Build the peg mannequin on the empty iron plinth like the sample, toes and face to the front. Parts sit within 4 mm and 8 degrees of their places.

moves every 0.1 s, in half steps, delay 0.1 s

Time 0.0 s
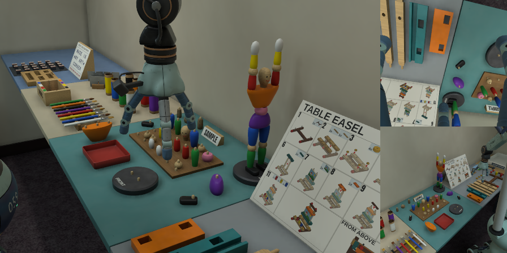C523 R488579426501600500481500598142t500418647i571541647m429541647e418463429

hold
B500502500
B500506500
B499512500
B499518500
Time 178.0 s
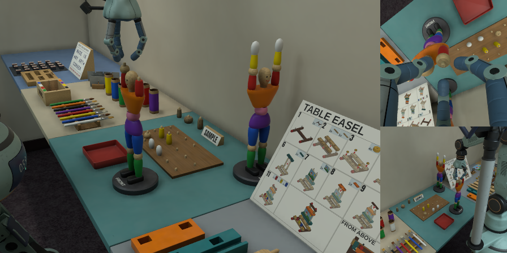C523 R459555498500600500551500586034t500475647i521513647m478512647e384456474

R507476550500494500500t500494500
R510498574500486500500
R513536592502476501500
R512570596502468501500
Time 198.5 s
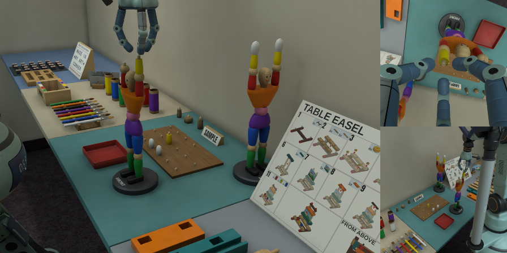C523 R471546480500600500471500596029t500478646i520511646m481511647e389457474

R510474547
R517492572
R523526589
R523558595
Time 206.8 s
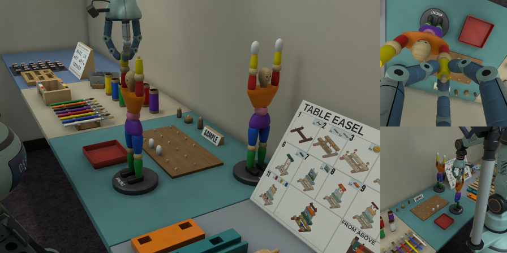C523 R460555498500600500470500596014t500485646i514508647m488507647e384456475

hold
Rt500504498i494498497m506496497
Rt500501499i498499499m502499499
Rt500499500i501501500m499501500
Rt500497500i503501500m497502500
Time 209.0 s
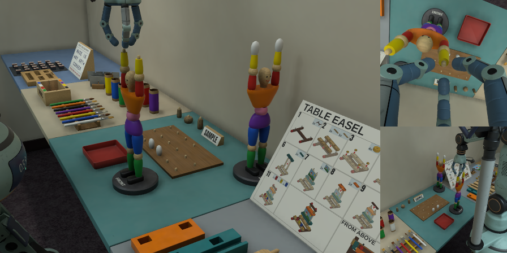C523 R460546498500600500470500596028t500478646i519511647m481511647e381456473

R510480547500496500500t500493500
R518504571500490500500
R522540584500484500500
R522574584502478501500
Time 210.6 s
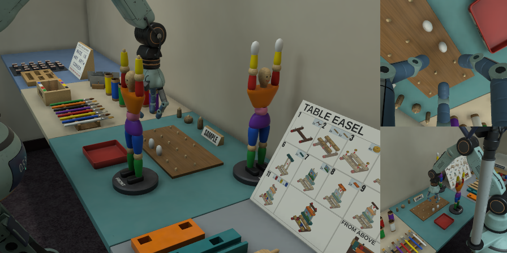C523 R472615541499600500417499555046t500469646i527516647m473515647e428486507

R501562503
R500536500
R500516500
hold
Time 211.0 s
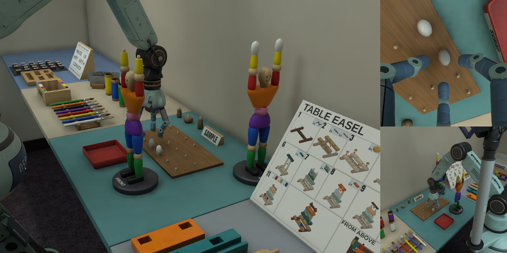C523 R472629541500600500414500552046t500469646i527516647m473515647e433495512

hold
hold
R501512498t500505500i495497500m505497500
R501524498
R501530498t500505500i495497500m505497500
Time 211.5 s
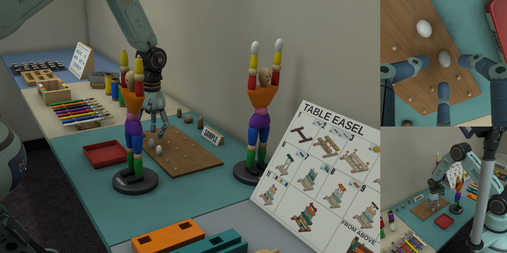C523 R473631541500600500414500552044t500470646i526515647m474515647e434496512

R500532500t500505500i495497499m505497499
R500526500t500505500i495497499m505497499
R498518499t500505500i495497500m505497500
R500508500t500505500i496498500m504498500
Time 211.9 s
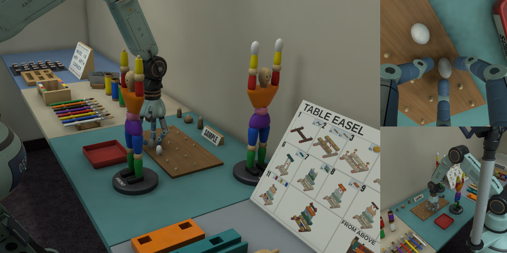C523 R473637541500600500414500552030t500477646i520512646m480511646e436501514

R500504500t500505500i496498500m504498500
Rt500505500i496497500m505498500
Rt500505500i496498500m504498500
Rt500503500i499500500m500499500
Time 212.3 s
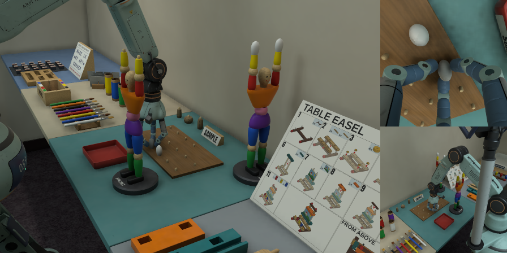C523 R473639541500600500414500552019t500483647i516509647m485509647e437501514

Rt500502499i497498498m503498498
hold
hold
Rm503499499
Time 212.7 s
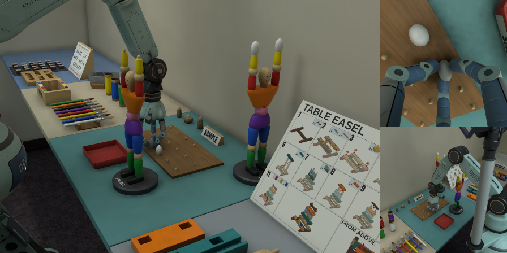C523 R473639541500600500414500552017t500484647i515509647m485508647e437501514

hold
hold
R500486500
R500470500
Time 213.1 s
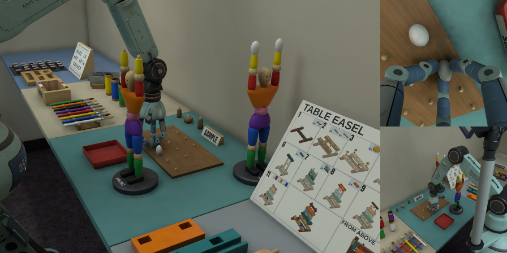C523 R473639541500600500414500552018t500484647i515508646m485508647e437501514

R501446498
R502424494
R504400487
R505384478
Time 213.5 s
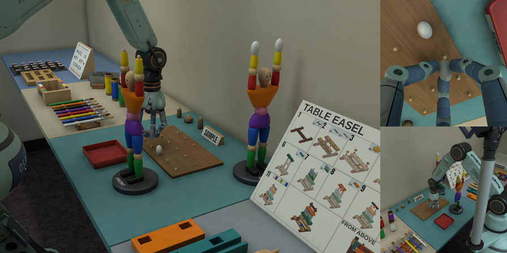C523 R473627541500600500414500552018t500484647i515508646m486508647e433493511

R508378469
R508382461
R510386455499498502500
R509388450
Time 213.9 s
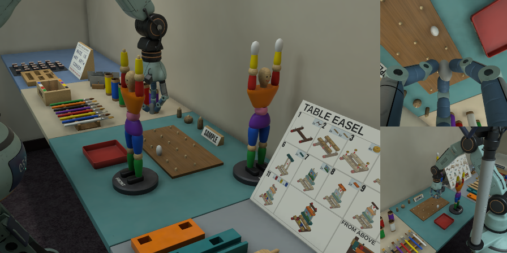C523 R474602534500600500414500552017t500484647i515509646m486508647e422478500

R507388445
R504390440
R503390438
R501392437
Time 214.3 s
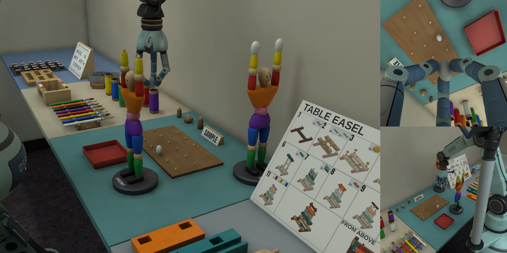C523 R475577522500600500414500551017t500484647i515508646m486508647e410467489

R497396434
R496398432
R494402425
R493408420
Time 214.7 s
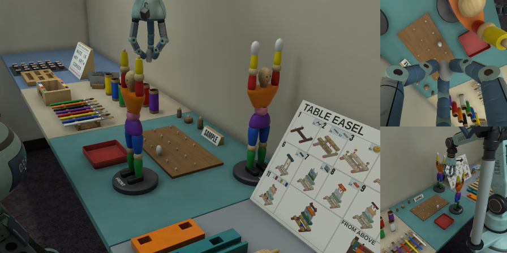C523 R475554508500600500414500551017t500484647i515508646m486508647e398460480

R491426414
R491448409
R492488418
R494520437
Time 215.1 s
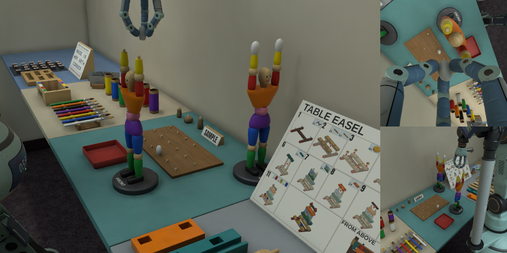C523 R472537489500600500414500551017t500484647i515508646m486508647e388457474

R497532463
R498528485i497499499m503500499
R501516498
hold
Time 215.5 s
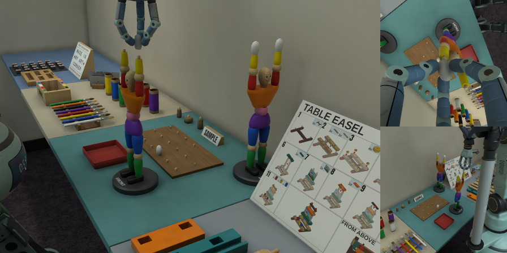C523 R471542480500600500414500551017t500484647i515509646m486508647e388457474

hold
R500500500
hold
R500504500
R502506501
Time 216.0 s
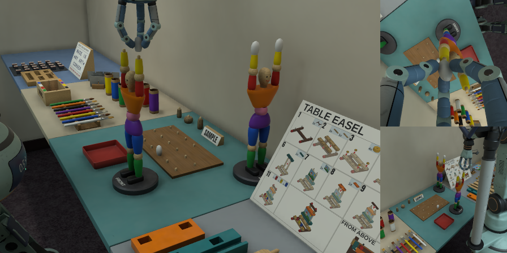C523 R471543480500600500414500551018t500484647i515509647m486509647e388457474

R502510501
R500510500
R500510500
R500508500
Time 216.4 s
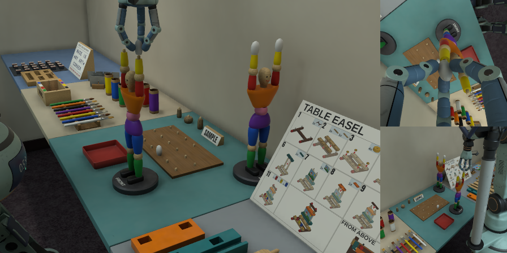C523 R472545480500600500414500551018t500484647i515509647m486509647e389457474

R500508500
R500508500
R500508500
R500508500
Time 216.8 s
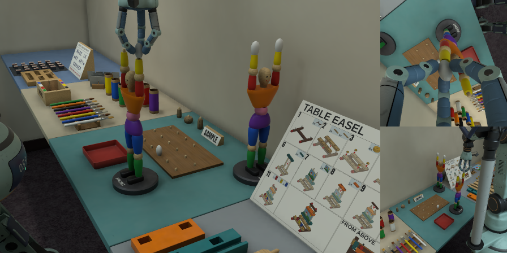C523 R472547480500600500414500551018t500484647i515509647m486509647e389457474

hold
R500502500
hold
hold
Rt500501499i498499499m502500499
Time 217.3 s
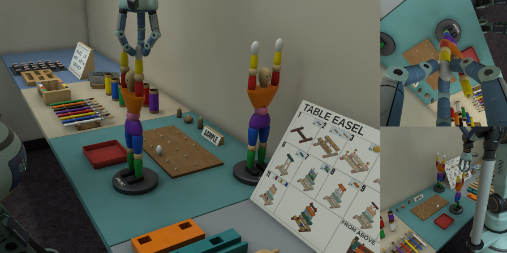C523 R472548480500600500414500551018t500484647i515509647m486509647e390457474

Rt500501500i499500500m501500500
Rt500499500i501501500m499501500
R500498500t500497500i503502500m497502500
Rt500494500i505502500m495503500
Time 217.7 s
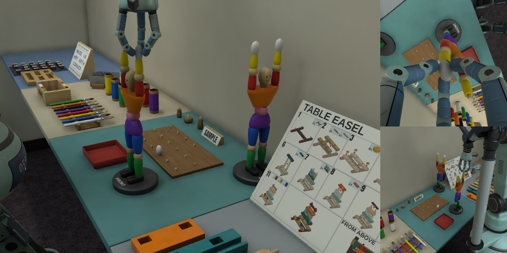C523 R472548480500600500414500551019t500483647i516509647m485509647e390457474

R500500500t500494500i504502500
Ri502501500
hold
Rm499500500
R500496500
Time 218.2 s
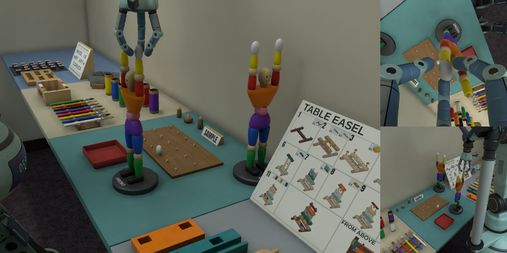C523 R472548480500600500414500551030t500477647i520511647m481512647e390457474

R500490500
R500482500
R500474500
R500470500
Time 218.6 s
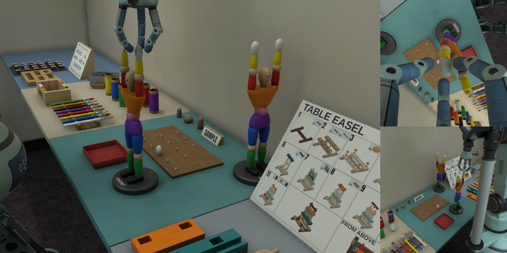C523 R472545480500600500414500551030t500477647i520511647m480512647e389457474

R500474500
R500484500
hold
hold
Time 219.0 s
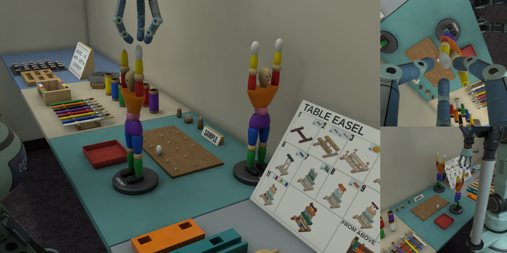C523 R472540480500600500414500551030t500477647i520511647m480512647e387457474

hold
R502484507t500492500i507504500m493504500
R507472519
R514476542
R523494568
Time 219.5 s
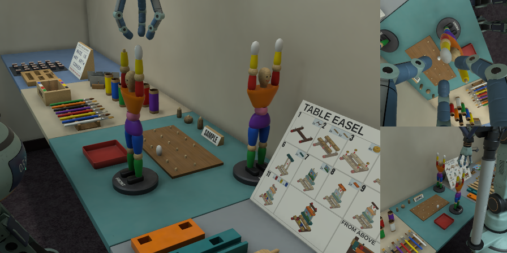C523 R472537482500600500414500551040t500471647i524514647m476514647e388457474

R528528584
R528564586
R522588578
R516600570503502499500
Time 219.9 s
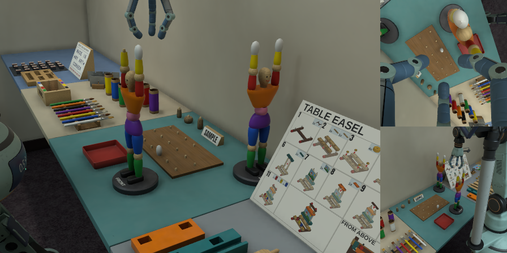C523 R478542498500600499414500551046t500469647i527515647m473516647e396459477

R510608562
R506612554
R503616549501502498500
R499616544
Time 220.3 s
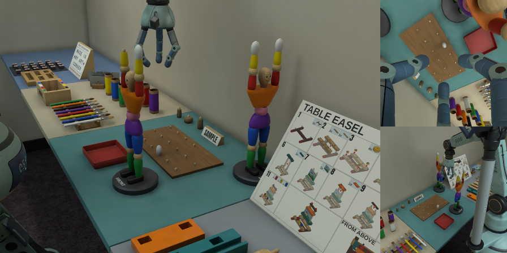C523 R481565512500600500414500552046t500469647i527515647m473516647e408465484

R498618541
R497618537
R496618534500502500500
R494618532
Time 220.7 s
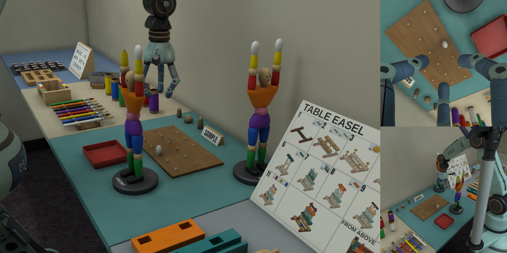C523 R480591522500600499415500553046t500469647i527515647m473516647e420473492

R495618528
R495614522
R495600515
R497580510
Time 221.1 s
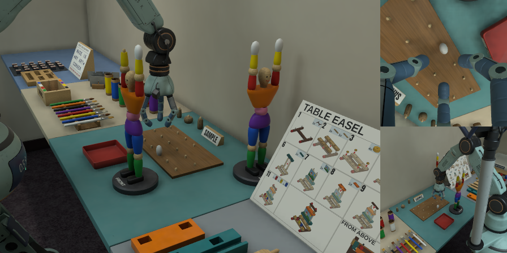C523 R479617528499600499415500553046t500469647i527515647m473516647e432487501

R499556504
R500532500
R500514500
hold
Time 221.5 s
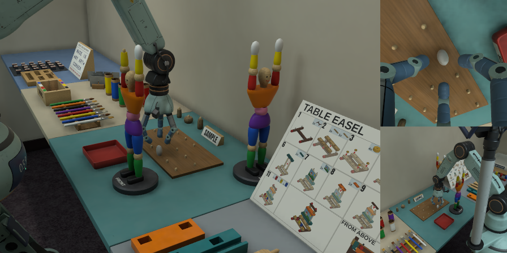C523 R479629529500600499415500553046t500469647i527515647m473516647e437495505

R500500500
hold
R501502498t500505500i495497500m505497500
R503510499500498500500
R503522499500494500500t500505500i495497500
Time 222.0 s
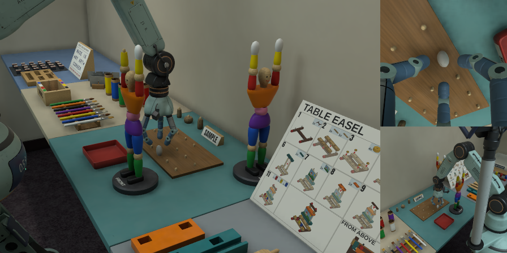C523 R479631529500600499415500553042t500471647i525514647m475515647e437495505

R503530499500492500500t500505500i495497500m505497500
R503532499t500505500i495497500m505497500
R503526499501498498500t500505500i495497500m505497500
R501518498t500505500i495497500m505497500
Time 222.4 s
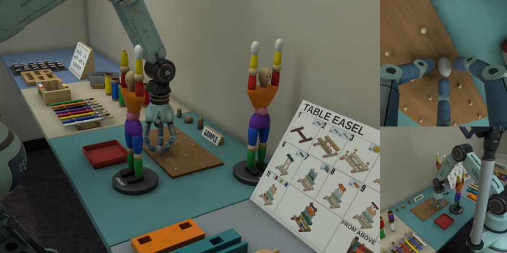C523 R480637529500600499413500550029t500478647i519511647m481511647e440500506

R500510500t500505500i495497500m505497500
Rt500505500i495497500m505497500
Rt500505500i494497499m505497499
Rt500505500i499500499m501499499
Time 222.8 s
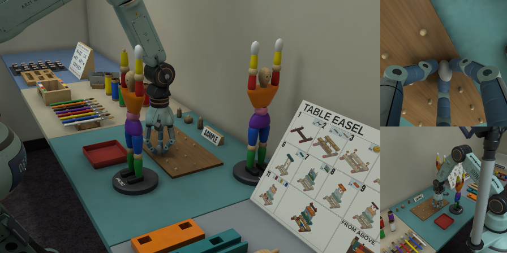C523 R480639529500600500413501550018t500483647i515508648m485509648e441501506

Rt500502499i495498498m504498498
Rm505497497
Ri494497498
Ri495497498m505498498
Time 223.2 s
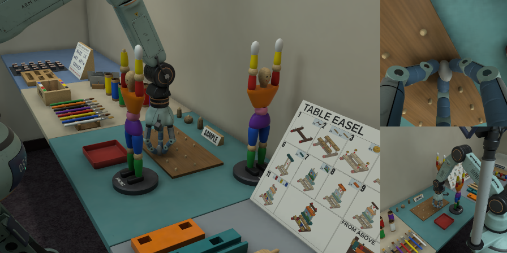C523 R480639529500600500413501550017t500484647i515508647m485508647e441501506

Rm505499499
hold
hold
R500486500
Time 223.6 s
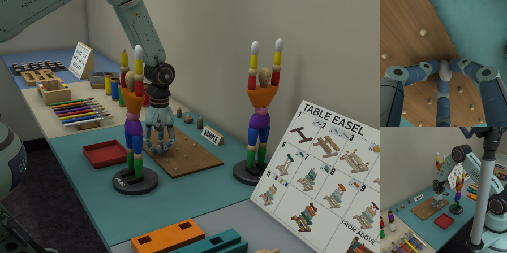C523 R480639529500600500413501550017t500484647i515508648m485508647e441501506

R500468500
R499442497
R495420494
R493398489
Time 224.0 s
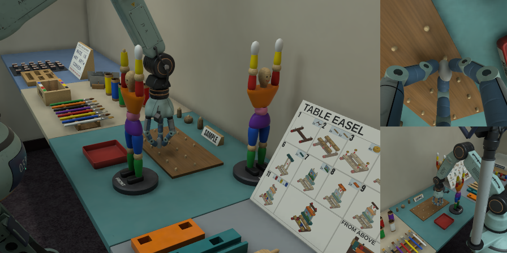C523 R480629528501600500413501550017t500484647i515508648m486508647e438496505

R492382487499498502500
R490374484
R491374482
R489372482
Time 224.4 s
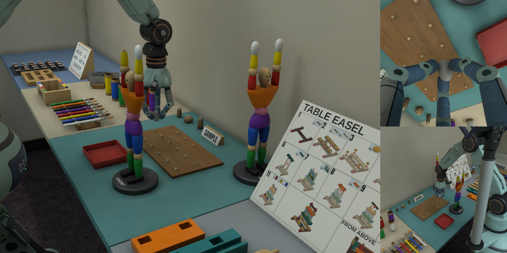C523 R478604525501600500413501549017t500484647i515508648m486508647e426480498

R488374479
R486374477499498502500
R486374477
R483376474500498500500
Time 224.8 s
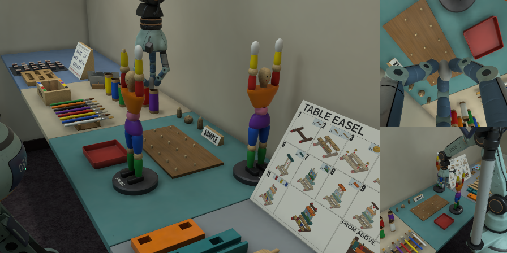C523 R475576521500600500412500548017t500484647i515508648m486508647e411467489

R480380469
R478380464
R474384456499498502500
R467406446
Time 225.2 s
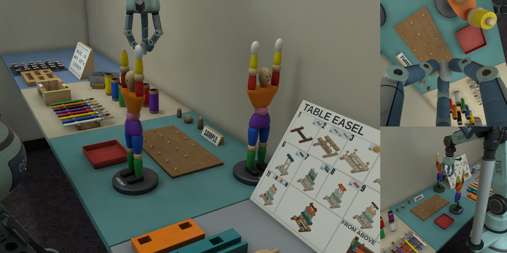C523 R470549513501600500412501547017t500484647i515508648m486508647e396459481

R461434438
R462474440
R468510448
R482526469
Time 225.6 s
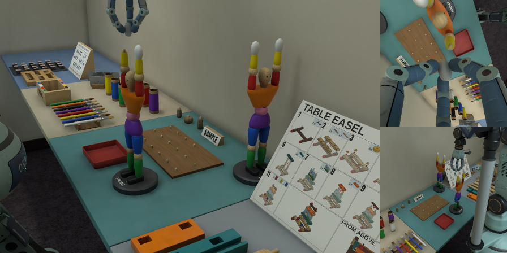C523 R462538501501600501412500547017t500484647i515508648m486508647e382456474

R492528487
R499518497
hold
hold
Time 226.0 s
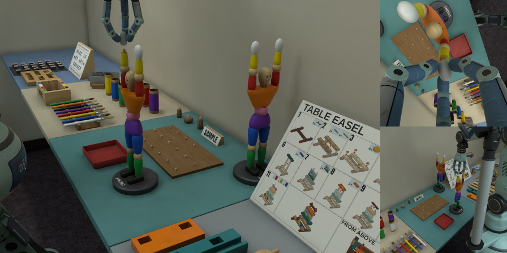C523 R460543498500600500412500547017t500484647i515508648m486508647e380455473

hold
R500502500
R502504501
R502508501
R502510501
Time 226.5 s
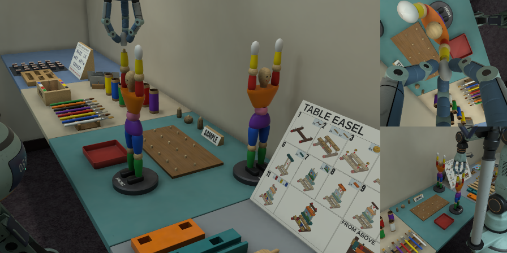C523 R460544498500600500412500547017t500484647i515508648m486508647e380455473

R500510500
R498510499
R498508499
R500508500
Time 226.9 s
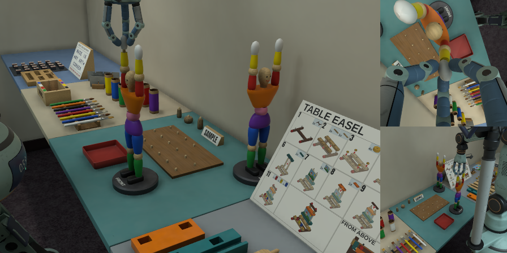C523 R460546498500600500412500547017t500484647i515508648m486508647e381456473

R502508501
R502508501
R500506500
hold
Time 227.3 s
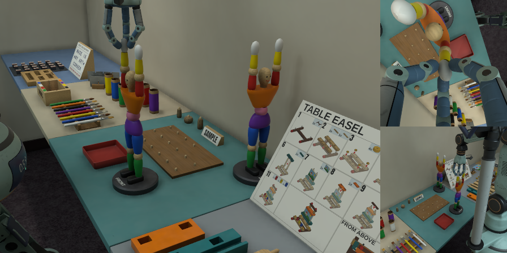C523 R460547498500600500412500547017t500484647i515508648m486508647e382456474

hold
hold
Rt500501499i498499499m503500499
Rt500499500i499500500m501500500
Rt500498500i502501500m498501500
